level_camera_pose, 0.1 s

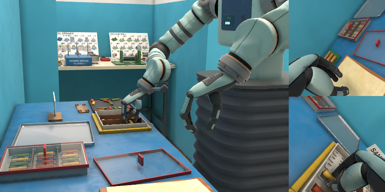R -40 339 1125, 0 100 1, -97 0 -23, 2, tips 13 29 105, 13 50 105, 5 37 61. L 118 203 645, 0 100 0, 100 0 9, 22, tips 13 -22 105, 17 -56 106, 3 -57 105. Base. Camera 1166, 0 22 98, 100 -2 0
R490585531500600501403500477002t500500500i500500500m500500500 L530551411500600500600500509022t500500500i500500500m500500500 B500500500

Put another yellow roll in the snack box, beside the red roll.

R490586531500600500403500477000t500501500i500499500
